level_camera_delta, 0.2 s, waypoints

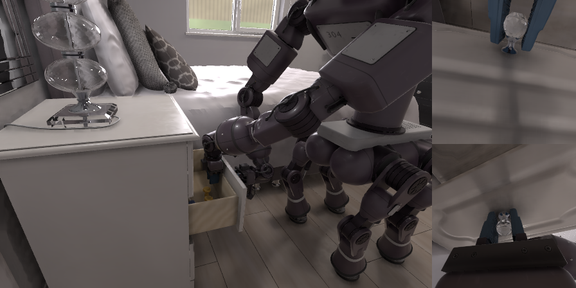R 70 526 802, -95 1 -32, 32 -17 -93, 25. L 4 516 779, 2 100 6, 31 5 -95, 24. Camera 590, 1 42 91, 100 -3 0

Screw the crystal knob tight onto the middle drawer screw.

R501500501500500500487 L499496499
